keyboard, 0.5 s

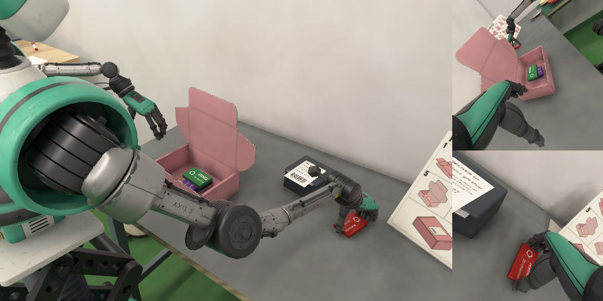R 357 713 690, 3 100 0, 80 -3 60, 80, tips 16 -3 125, 21 92 126, 4 92 125, -13 91 121, -28 90 109. L -271 591 971, 0 100 -1, -92 1 38, 96, tips 15 11 123, 21 -104 125, 4 -105 125, -13 -105 121, -28 -103 103. Base. Camera 1510, 0 56 83, 100 0 0

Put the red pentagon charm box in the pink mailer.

R> a16 r60 s3 q3 x15
